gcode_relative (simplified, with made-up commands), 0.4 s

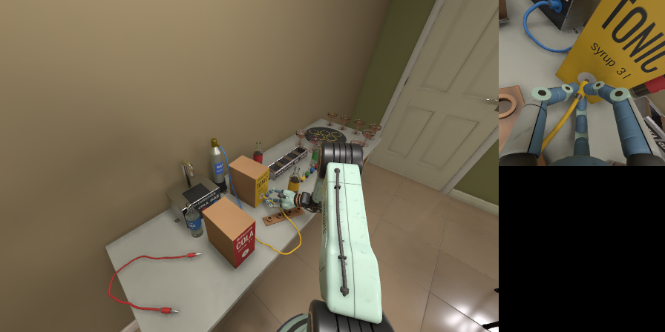R 494 -317 55, 84 37 -39, 44 -89 10, 10, tips 0 -14 145, 10 6 144, -13 7 145. Base. Head -38 38. Camera 37 157 771, 62 -49 -62, -62 -79 0

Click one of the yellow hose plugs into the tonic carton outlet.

G91 G1 X1.8 Y1.7 Z0.1 A-29.5 B-7.2 C1.3 S8.3
